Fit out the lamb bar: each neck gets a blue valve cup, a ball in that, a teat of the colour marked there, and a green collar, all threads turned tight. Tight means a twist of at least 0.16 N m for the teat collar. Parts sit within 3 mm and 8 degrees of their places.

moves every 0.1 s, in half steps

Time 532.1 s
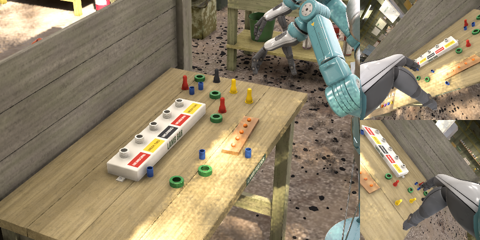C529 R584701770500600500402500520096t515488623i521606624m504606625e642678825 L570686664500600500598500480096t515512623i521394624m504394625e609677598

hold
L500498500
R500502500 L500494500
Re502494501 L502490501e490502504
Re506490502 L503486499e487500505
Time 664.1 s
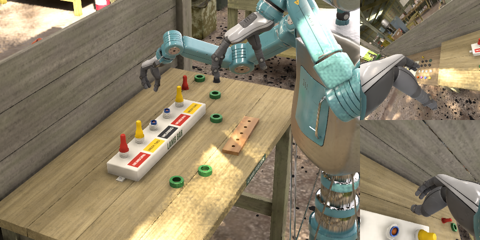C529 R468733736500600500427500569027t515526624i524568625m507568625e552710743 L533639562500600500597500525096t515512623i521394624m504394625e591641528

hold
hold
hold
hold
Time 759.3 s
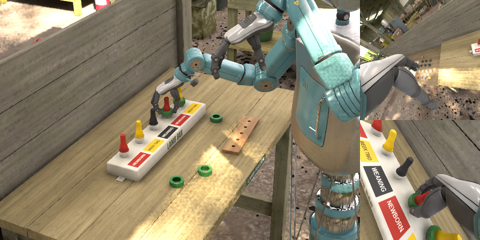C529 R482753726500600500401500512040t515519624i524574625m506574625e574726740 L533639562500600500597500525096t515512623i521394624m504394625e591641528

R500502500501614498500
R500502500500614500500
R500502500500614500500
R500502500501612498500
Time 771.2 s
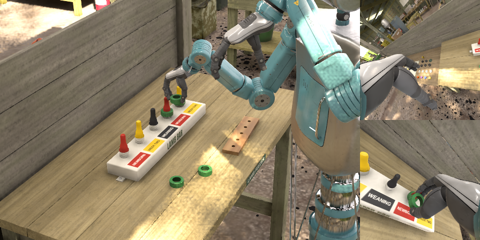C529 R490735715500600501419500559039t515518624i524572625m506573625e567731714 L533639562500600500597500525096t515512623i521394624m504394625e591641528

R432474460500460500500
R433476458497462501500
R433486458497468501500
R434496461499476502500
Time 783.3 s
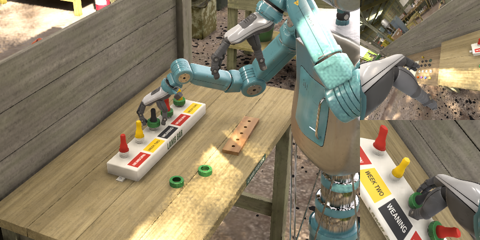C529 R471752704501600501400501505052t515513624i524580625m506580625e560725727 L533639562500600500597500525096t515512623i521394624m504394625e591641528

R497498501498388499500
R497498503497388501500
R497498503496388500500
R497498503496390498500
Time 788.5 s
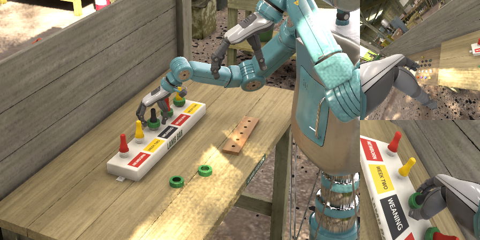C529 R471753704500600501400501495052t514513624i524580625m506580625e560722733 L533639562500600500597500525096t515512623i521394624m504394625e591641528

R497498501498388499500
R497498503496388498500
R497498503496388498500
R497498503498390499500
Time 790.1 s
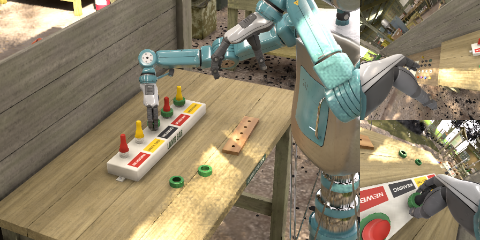C529 R471753704500600500502500400043t515517624i524575625m506575625e536698729 L533639562500600500597500525096t515512623i521394624m504394625e591641528

R500500500500518500500t500506499i500498499m500498499
R499500502500534500500t501511498i499496499m500496498
R499502502500566500500t502513498i499494499m500494499
R500500500500594500500m500495499
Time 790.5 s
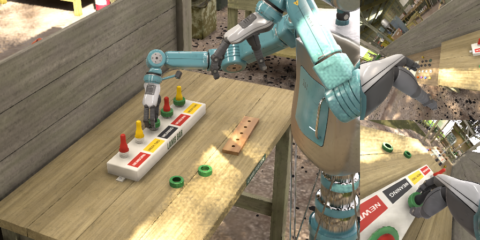C529 R471753704501600501465501406040t515519624i524575625m506574625e544705736 L533639562500600500597500525096t515512623i521394624m504394625e591641528

R500500500499608502500t501513498i499492499m500494499e577558544
R500500500499612502500
R501500498500612500500
R501500498498612499500
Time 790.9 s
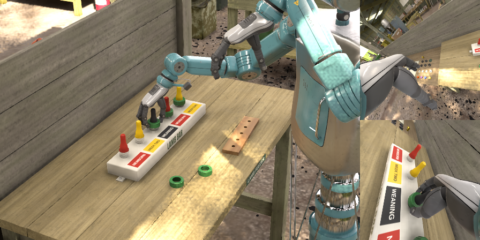C529 R471753704501600501408501462040t514519624i524574625m506574625e557716741 L533639562500600500597500525096t515512623i521394624m504394625e591641528

R500500500497614501500e516546442
R498500499499614502500
R498500499500614500500
R498500499501614498500t503513498
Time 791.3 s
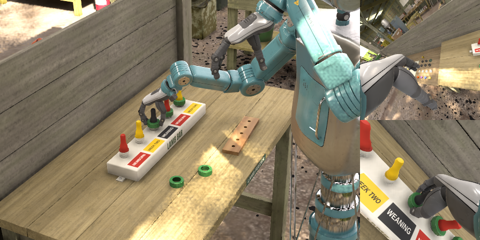C529 R471753704500600499410500543040t514519624i524574625m506574625e558724726 L533639562500600500597500525096t515512623i521394624m504394625e591641528

R498500499503614499500
R499500497503614499500
R499500497501612498500
R499500497501610498500
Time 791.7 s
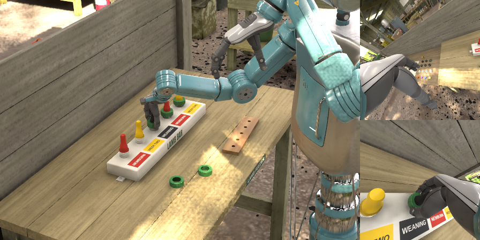C529 R471753704500600499462501592040t514518624i524573625m506573625e549720705 L533639562500600500597500525096t515512623i521394624m504394625e591641528

R498500499503600499500
R498500499503590499500
R501500498501568498500
R501500498500534500500
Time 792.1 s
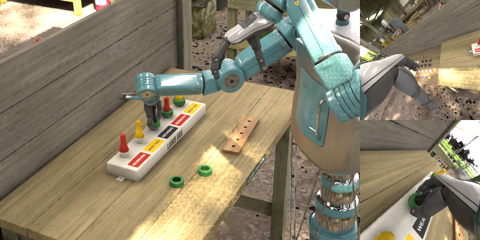C529 R471753704500600500528500596040t514518624i524573625m506573625e536704693 L533639562500600500597500525096t515512623i521394624m504394625e591641528

Rt505514498i499495499
hold
R499500497499500497500
hold
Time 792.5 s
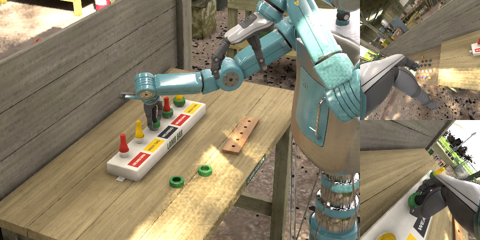C529 R471753704499600500530500595040t515519624i524574625m506573625e535702693 L533639562500600500597500525096t515512623i521394624m504394625e591641528

hold
hold
R498500499501494498500t502508499i499496500m500497500
R498500499501488498500t500501500i500499500m500499500
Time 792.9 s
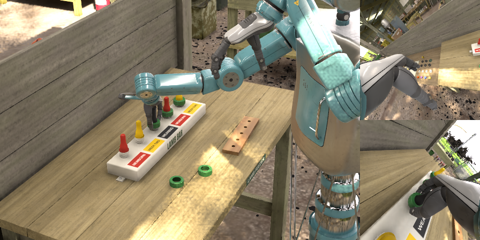C529 R471753704500600501529500596040t515519624i524574625m506574625e535702693 L533639562500600500597500525096t515512623i521394624m504394625e591641528

R500500500498480499500t500499500i500501500m500501500
R500500500498468499500t500498500i500501500m500502500
R498500499499438497500t500498500i500502500m500502500e539560536
R499500497501410498500t500498500i500503500m500503500
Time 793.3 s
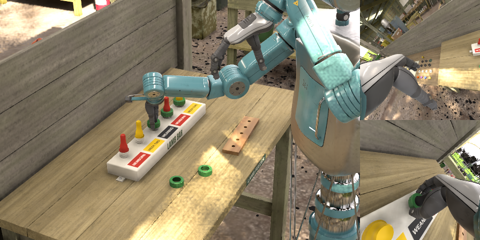C529 R470753704500600500493500600045t515515625i524576625m506576625e541711697 L533639562500600500597500525096t515512623i521394624m504394625e590641528

R503502499500394500500t500496500i500504500m500504500
R503500499500388500500i500504500
R501498498500386500500t500498500e552536596
R498498499498388499500
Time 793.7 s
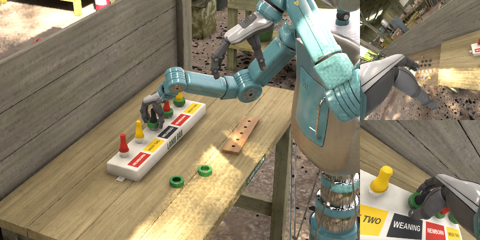C529 R471753704500600501422500563052t515513625i524580625m506580625e554724714 L533639562500600500597500525096t515512623i521394624m504394625e591641528

R498500499498388499500t500501500m500501500
R500500500498388499500
R500498500498388499500
R497498501498388499500
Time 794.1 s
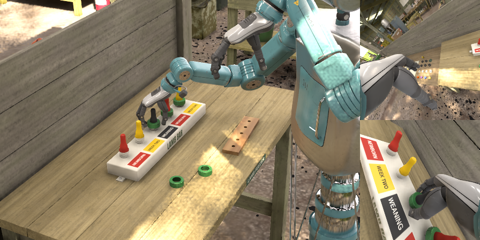C529 R471753704501600501400501494052t515513625i524580625m506580625e560722734 L533639562500600500597500525096t515512623i521394624m504394625e591641528

R497498503498388499500
R497496503496388498500
R497496503496390498500
R496496500496390498500
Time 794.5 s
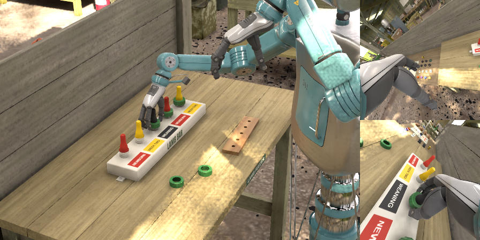C529 R471754704501600501445502417052t515513625i524580625m506580625e552711741 L533639562500600500597500525096t515512623i521394624m504394625e591641528

R496496500497400501500
R498498499497412501500
R501498498500426500500
R501496498500456500500
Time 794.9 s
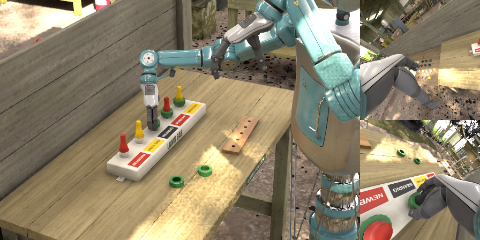C529 R471753704500600500502500400052t515513625i524580625m506580625e537699731 L533639562500600500597500525096t515512623i521394624m504394625e591641528

R500498500500484500500
hold
hold
R500502500502504501500t500504500i500497500m500496500
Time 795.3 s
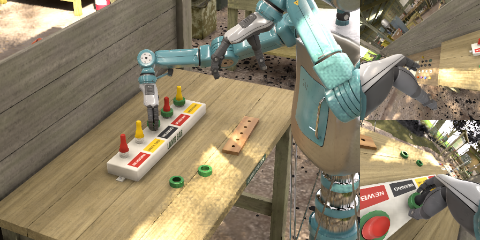C529 R471753704500600500505500400052t515514625i524580625m506580625e535697729 L533639562500600500597500525096t515512623i521394624m504394625e591641528

R500502500502506501500t500505500i500495500m500495500
R499500502500508500500t500505500i500495500m500495500
R499500502500510500500t500501500i500495500m500495500
R500500500500516500500t500501500i500499500m500499500
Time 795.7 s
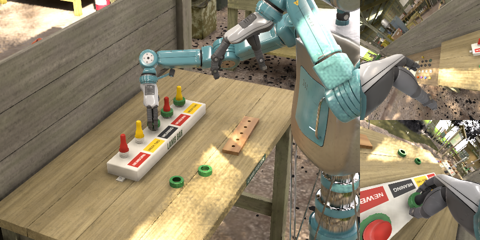C529 R471753704500600500500500400043t515517625i524575625m506575626e537699730 L533639562500600500597500525096t515512623i521394624m504394625e591641528

R500500500500528500500t501507499i499498500m500498499
R499502502500558500500t501512498i499496499m500496498
R499502502500590500500t501513497i499495499m500495498
R500500500499604502500t501514498i500493499m500493499
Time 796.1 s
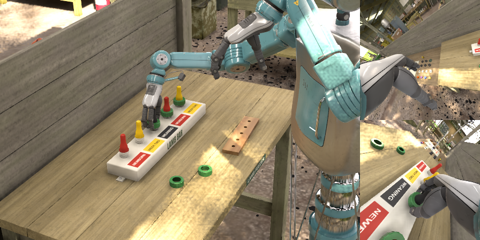C529 R471753704500600501450501413040t515520624i524575625m506575625e547707739 L533639562500600500597500525096t515512623i521394624m504394625e591641528

R500500500499608502500t501512498
R501500498497610501500e551544507
R501500498497610501500i499493499
R499500497498612499500
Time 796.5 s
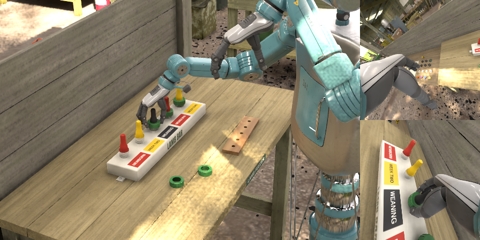C529 R471753704500600500406500466040t515519624i524574625m506575625e559717741 L533639562500600500597500525096t515512623i521394624m504394625e591641528

R498500499500614500500
R498500499500614500500
R498500499500614500500
R498500499501614498500
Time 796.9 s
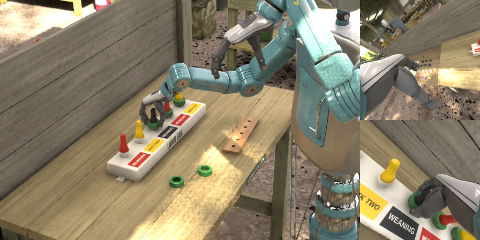C529 R471753704500600499417500556040t515518624i524573625m506574625e557723724 L533639562500600500597500525096t515512623i521394624m504394625e591641528

R498500499501614498500
R501500498503614499500
R501500498503612499500
R499500497501602498500t502515497i499496499
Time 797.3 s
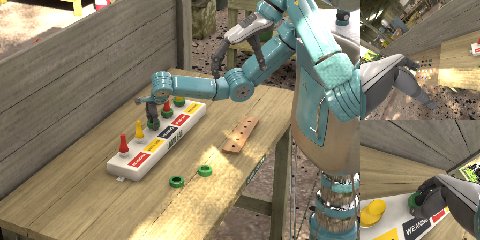C529 R471753704499600500476500597040t514518624i524573625m506573625e546717703 L533639562500600500597500525096t515512623i521394624m504394625e591641528

R498500499501590498500
R501500498501576498500
R501500498501546498500
R501498498500518500500t504514498i499495499m500494498
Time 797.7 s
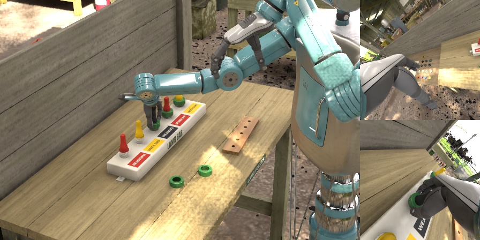C529 R471753704500600500529500596040t514519624i524573625m506574625e535702694 L533639562500600500597500525096t515512623i521394624m504394625e591641528

Rt503510499i500497500m500496499
hold
hold
Ri499496499
R500500500500496500500t501505499i499498499m500497499
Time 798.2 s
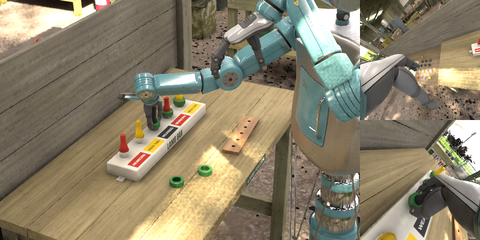C529 R471753704500600500530500596041t515519624i524574625m506574625e535702693 L533639562500600500597500525096t515512623i521394624m504394625e591641528

R500500500500492500500t500499500i500499500m500499500
R500500500500486500500i500501500m500501500
R500500500500478500500t500498500i500502500m500502500
R498500499500456500500t500498500i500503500m500503500
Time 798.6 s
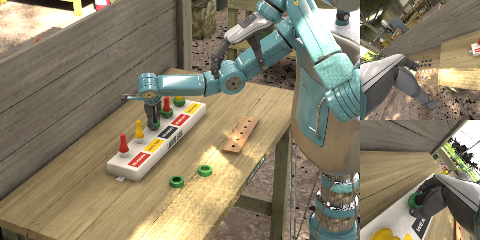C529 R471753704500600500516500599045t516516624i524576625m506576626e538706695 L533639562500600500597500525096t515512623i521394624m504394625e591641528

R499500502500422500500t500497500i500503500m500503500e549570549
R501502503500400500500t500497500i500504500m500504500
R502502501501390498500
R501500498500388500500e554546593
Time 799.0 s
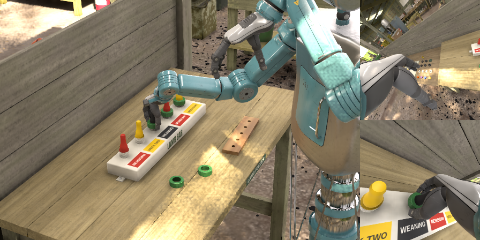C529 R471754704500600500445500584051t515514624i524580625m506580626e550720708 L533639562500600500597500525096t515512623i521394624m504394625e591641528

R499498497500388500500
R500498500498388499500
R499498502498388499500
R497498501498388499500
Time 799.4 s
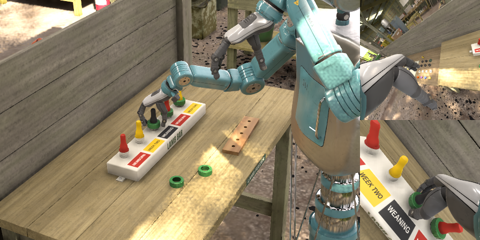C529 R471754704501600501401501515052t515513624i524580625m506580626e559723728 L533639562500600500597500525096t515512623i521394624m504394625e591641528

R497498501497388501500
R497498501497390501500
R497498503498390499500
R496496505498390499500
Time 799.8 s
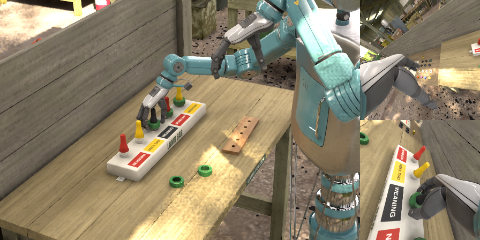C529 R471754704500600502422501437052t515513624i524580625m506580626e557715742 L533639562500600500597500525096t515512623i521394624m504394625e591641528

R497496503496388498500
R496498500496394498500
R496498498497406501500
R498498499499416502500
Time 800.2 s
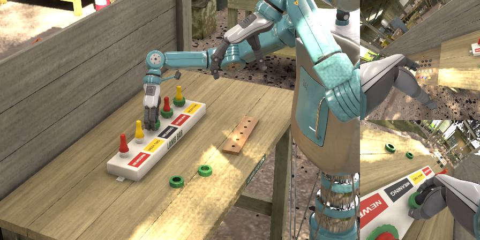C529 R471754704500600500485500401052t515513624i524580625m506580626e543704736 L533639562500600500597500525096t515512623i521394624m504394625e591641528

R500496500500440500500
R500496500500472500500
hold
hold
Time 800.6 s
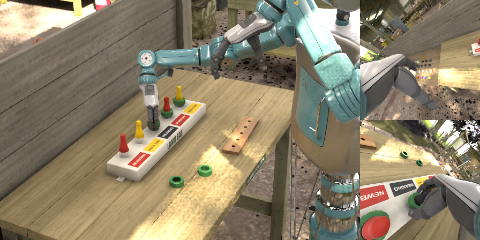C529 R471753704500600499505499400052t515513624i524580625m506580626e535697729 L533639562500600500597500525096t515512623i521394624m504394625e591641528

R500502500t500502500m500499500
R500502500502504501500t500506500i500494500m500493500
R500500500500506500500i500489500m500489500
R499500502500506500500t500505500i500493500m500494500
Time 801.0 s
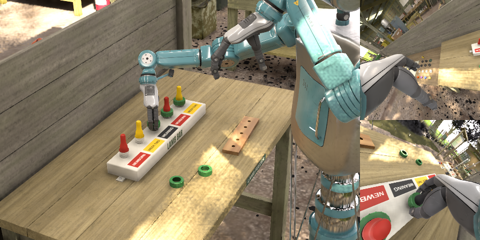C529 R471753704500600500503500400043t515517624i524575625m506575626e536698730 L533639562500600500597500525096t515512623i521394624m504394625e591641528

R500500500500508500500t499500500i500499500m500499500
R499500502500512500500t500509499i499498499m500497498
R499500502500522500500t501517497i499493498m500492497
R499500502500552500500t503523495i499489498m500489496
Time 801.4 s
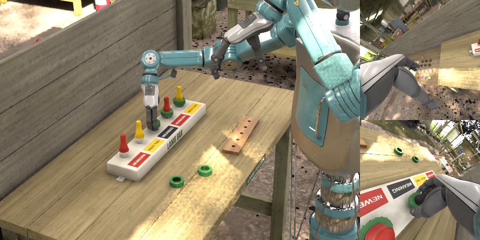C529 R471753704500600500488500401040t515519624i524574625m506573625e539701732 L533639562500600500597500525096t515512623i521394624m504394625e591641528

R500500500500584500500
R502500501500600500500t503522495i498488498m500488497
R500500500500604500500i498488498
R501500498499606502500
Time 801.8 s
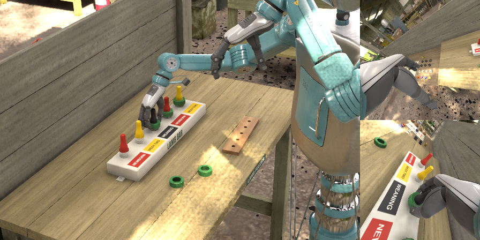C529 R471754704501600501425501434039t515519624i524574625m507573625e553710743 L533639562500600500597500525096t515512623i521394624m504394625e591641528

R501500498499606502500e541542491
R501500498497606501500
R501500498498606499500
R501500498500608500500
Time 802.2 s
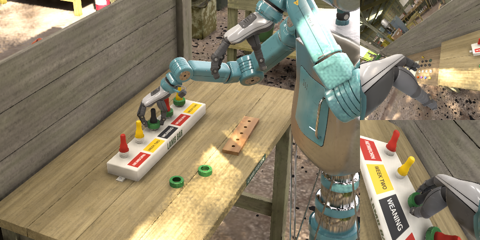C529 R471754704500600500400500506039t515519624i524574625m507573625e559719738 L533639562500600500597500525096t515512623i521394624m504394625e591641528

R499500497502608501500
R499500497502606501500
R499500497501606498500
R499500497501608498500
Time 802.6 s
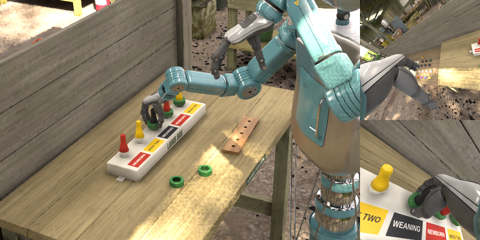C529 R471754704500600499434501575039t512519624i524573625m507573625e554723718 L533639562500600500597500525096t515512623i521394624m504394625e591641528

R498500499501608498500
R500500500501608498500t508523495
R501500498501602498500
R502498496503568499500t516523495i498491498
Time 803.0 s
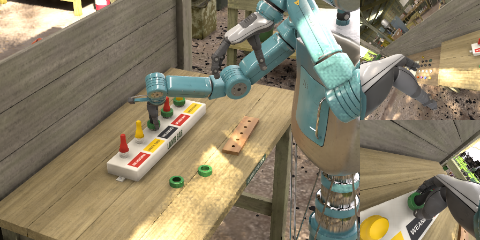C529 R472754705500600500501500600036t504520623i524572625m507571625e542713700 L533639562500600500597500525096t515512623i521394624m504394625e591641528

Rt519523495m499491497
R494498498500506500500t521522495i498490498m499491497
hold
R494498498t513519496i498491498m499492497
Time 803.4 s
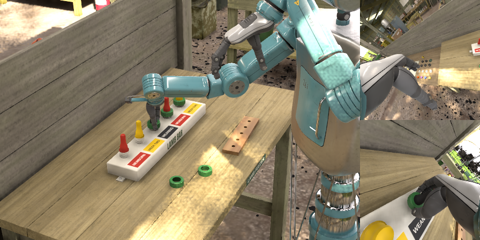C529 R472754704500600500507500600037t510520624i524573625m506572625e540710697 L533639562500600500597500525096t515512623i521394624m504394625e591641528

R494496498500498500500t504507499i499496499m500497499
R494496498500492500500t498500500i500500499m501500500
R496496498500490500500t498499500i500501500m500501500
R496496498500486500500t499499500i500502500m500501500
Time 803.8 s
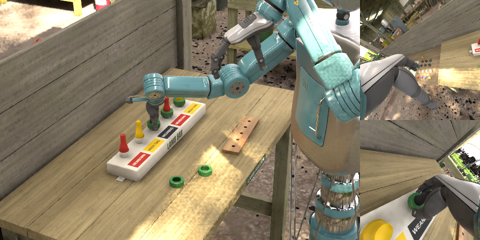C529 R471753704500600501501499600042t507517624i524574625m506574626e541711698 L533639562500600500597500525096t515512623i521394624m504394625e591641528

R498498499498462499500t500499500m500502500e521528533
R500500500498434499500t501496500i500504500m500505500
R501500498500420500500t504491500i500508500m500510499
R501498498500422500500t506492500
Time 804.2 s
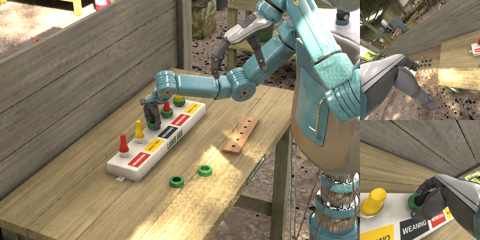C529 R471753704500600500455500589054t510512624i524580625m506581625e548719707 L533639562500600500597500525096t515512623i521394624m504394625e591641528

R501490498501448498500t506496500m500505500
R500478500m500501500
R500456500t502501500
R500434500m500499500
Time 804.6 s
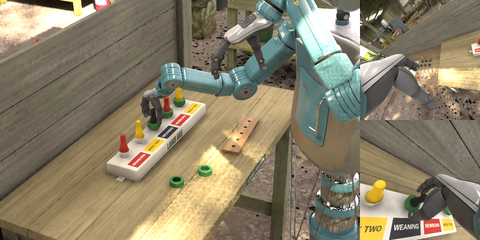C529 R471748704500600500441500581059t515509624i524583625m506584625e550720713 L533639562500600500597500525096t515512623i521394624m504394625e591641528

R500422500
R500422500e473474506
R500440500500500500500
R500462500
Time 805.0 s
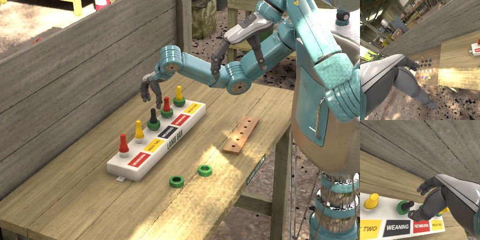C529 R471732704500600500442500581058t515510624i524583625m506583625e545716713 L533639562500600500597500525096t515512623i521394624m504394625e591641528

R500482500
hold
hold
hold
B502502500
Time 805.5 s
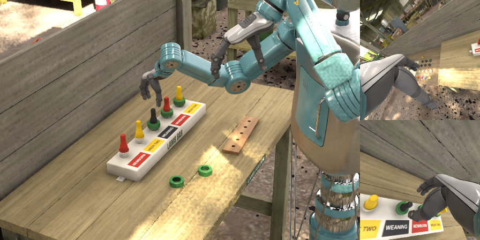C529 R471730704500600500442500581058t515510624i524583625m506583625e544715713 L533639562500600500597500525096t515512623i521394624m504394625e591641528

B508509500
B517520501
B527530501
B534537501
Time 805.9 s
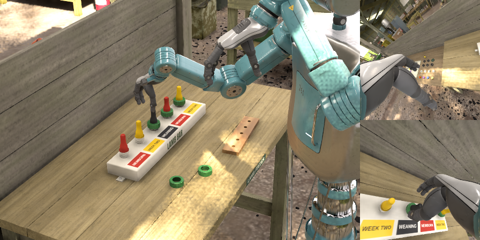C529 R465730692500600500441500581058t515510624i524583625m506583625e539715704 L527639550500600500597500525096t515512623i521394624m504394625e586641519

B538542501
B539544502
B538542502
B534538501
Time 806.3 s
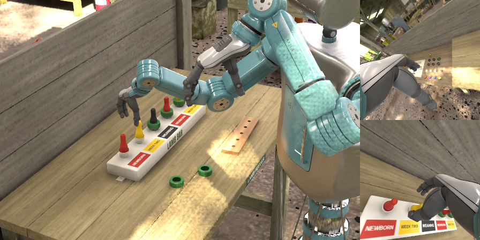C529 R454730671500600500441500581058t515510624i524583625m506583625e527715681 L517639529500600500597500525096t515512623i521394624m504394625e575641496

B528532501
B520523501
B511512501
hold
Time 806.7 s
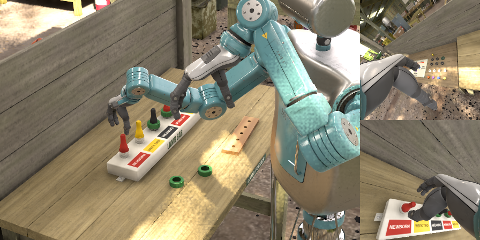C529 R447730657500600501441500581058t515510624i524583625m506583625e520715667 L510639515500600501597500526096t515512623i521394624m504394625e569641483

hold
hold
hold
hold
